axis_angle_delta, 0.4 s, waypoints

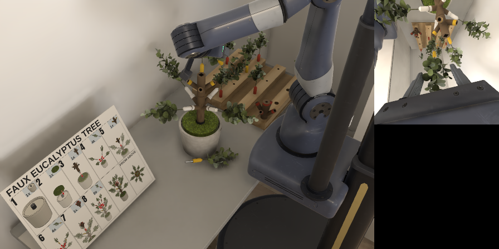R 344 100 446, 17 -76 -62, 95 29 -9, 68. Base. Camera -218 965 1173, 43 -56 -71, -80 -60 -1

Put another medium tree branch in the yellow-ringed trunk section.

position: -3.7 9.2 -3.3; rotation: -0.31 -0.42 0.85 18.3; gripper: 5.9
base: 0.0 0.0 0.0
